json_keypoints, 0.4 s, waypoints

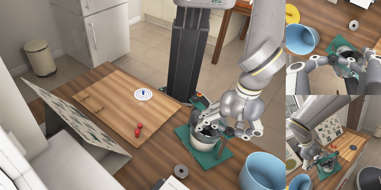R 736 159 920, 0 0 -100, -24 -97 0, 25, tips 0 -26 158, 30 94 176, 0 22 160, -30 99 175. Base. Camera 1193 -23 1461, -72 -16 -68, -22 98 -1
{"arm": {"points": [735.6, 158.8, 1040.2, 741.1, 180.5, 920.2, 730.2, 137.3, 920.1], "thumb": [0.0, -25.8, 157.6], "index": [30.3, 94.0, 176.0], "middle": [0.0, 22.1, 159.7], "ring": [-30.3, 99.2, 175.0]}, "base": [0.0, 0.0, 0.000]}

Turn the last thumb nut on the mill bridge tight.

{"arm": {"points": [735.3, 159.1, 1041.5, 733.3, 184.3, 921.5, 737.4, 134.0, 921.5], "thumb": [0.0, -29.3, 157.9], "index": [30.3, 94.1, 175.9], "middle": [0.0, 25.7, 160.3], "ring": [-30.3, 99.0, 175.1]}}
